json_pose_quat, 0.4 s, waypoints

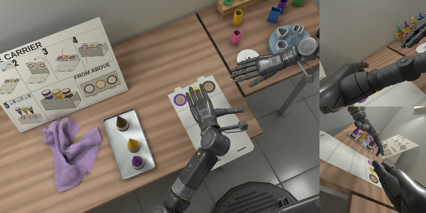R 544 -80 875, 5 33 -94, 15 93 33, 30, tips 56 104 74, 27 145 95, 5 153 102, -18 145 98, -40 120 88. L 501 136 889, 37 -17 -91, -93 -3 -37, 96, tips 122 -1 32, 23 -128 112, 4 -106 125, -16 -131 110, -34 -117 93. Base. Camera 99 365 2067, 37 -5 -93, -32 -95 -7
{"right": {"position": [0.544, -0.080, 0.875], "rotation": [0.013, 0.077, 0.983, 0.167], "gripper": 0.030, "thumb": [0.056, 0.104, 0.074], "index": [0.027, 0.145, 0.095], "middle": [0.005, 0.153, 0.102], "ring": [-0.018, 0.145, 0.098], "little": [-0.040, 0.120, 0.088]}, "left": {"position": [0.501, 0.136, 0.889], "rotation": [0.073, -0.691, 0.692, -0.194], "gripper": 0.096, "thumb": [0.122, -0.001, 0.032], "index": [0.023, -0.128, 0.112], "middle": [0.004, -0.106, 0.125], "ring": [-0.016, -0.131, 0.110], "little": [-0.034, -0.117, 0.093]}, "base": [0.000, 0.000, 0.000]}

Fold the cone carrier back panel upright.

{"right": {"position": [0.546, -0.078, 0.874], "rotation": [0.012, 0.077, 0.983, 0.166], "ring": [-0.017, 0.145, 0.098], "little": [-0.040, 0.123, 0.085]}, "left": {"position": [0.502, 0.138, 0.888], "rotation": [0.071, -0.691, 0.692, -0.194], "thumb": [0.122, -0.001, 0.031], "index": [0.023, -0.127, 0.113], "middle": [0.004, -0.105, 0.125], "ring": [-0.015, -0.131, 0.110]}, "base": [-0.020, -0.020, 0.041]}
